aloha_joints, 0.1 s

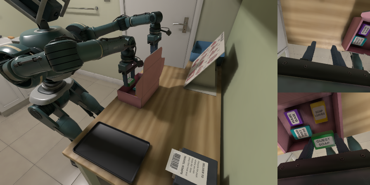R joints 109 11 -104 89 109 -81 91, 440 8 107, -1 0 -100, -30 -96 1, 55. L joints 103 45 -89 78 97 -102 17, 532 285 171, 0 0 -100, -29 -96 0, 44. Torso joints 286. Base. Camera 643 -589 509, -20 77 -61, 97 23 -2
[1.800, 0.780, -1.556, 1.360, 1.696, -1.780, 0.304, 0.40, 1.900, 0.200, -1.811, 1.561, 1.905, -1.417, 1.595, 0.50, 0.286, 0.000, 0.000, 0.000]

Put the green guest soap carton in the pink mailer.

[1.800, 0.780, -1.556, 1.360, 1.696, -1.780, 0.305, 0.40, 1.899, 0.201, -1.810, 1.558, 1.904, -1.417, 1.591, 0.46, 0.286, 0.000, 0.000, 0.000]
